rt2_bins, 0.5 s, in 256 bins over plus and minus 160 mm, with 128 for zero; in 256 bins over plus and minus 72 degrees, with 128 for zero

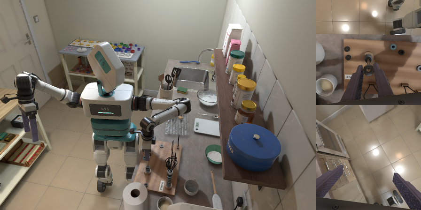R 487 -281 409, 34 0 -94, -67 -71 -25, 128. L 409 293 183, 0 1 -100, -100 -2 0, 26. Base. Camera 1213 342 1193, -79 0 -61, -3 100 4

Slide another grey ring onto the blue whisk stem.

0 128 128 128 128 128 128 0 128 126 117 128 128 128 211 128 128 128
